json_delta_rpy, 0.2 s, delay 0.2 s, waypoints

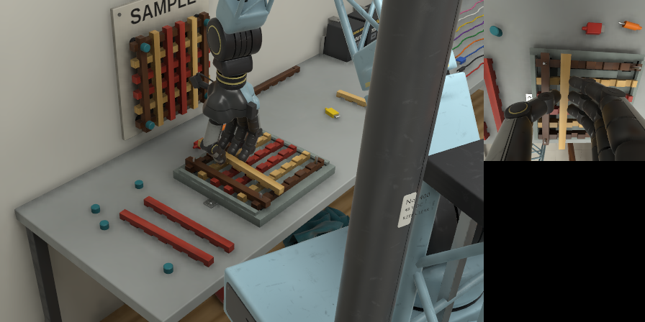R 659 -19 915, 11 -1 -99, 35 -94 5, 11, tips 0 -18 176, 30 16 178, 0 16 178, -30 17 178. Camera -377 513 1676, 73 -40 -56, -47 -88 2

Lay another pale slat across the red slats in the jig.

{"arm": {"position": {"x": -0.8, "y": 2.7, "z": -6.0}, "rotation": {"roll": 0.0, "pitch": 0.0, "yaw": -0.2}, "grip": 0.00, "thumb": {"thumb_x": 0.0, "thumb_y": 9.5, "thumb_z": -3.5}, "index": {"index_x": 0.0, "index_y": -5.3, "index_z": -1.8}, "middle": {"middle_x": 0.0, "middle_y": -5.8, "middle_z": -1.9}, "ring": {"ring_x": 0.0, "ring_y": -4.8, "ring_z": -1.7}}}
